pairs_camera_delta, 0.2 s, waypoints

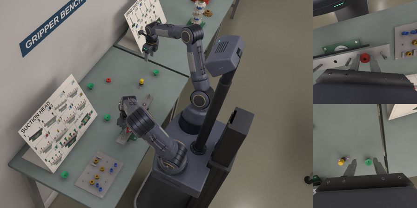R -45 -293 2085, -11 62 78, 57 -60 56, 51. L -154 134 1762, -11 62 78, -68 52 -52, 28. Base. Camera 1571, 12 -62 -77

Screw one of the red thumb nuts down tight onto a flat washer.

R: position x=+0 y=+0 z=+0 | L: position x=+0 y=+0 z=+0 rotation rx=+0.5 ry=-2.4 rz=-3.1 grip=+9 | base forward=+1 left=+0 turn_left=+0.0
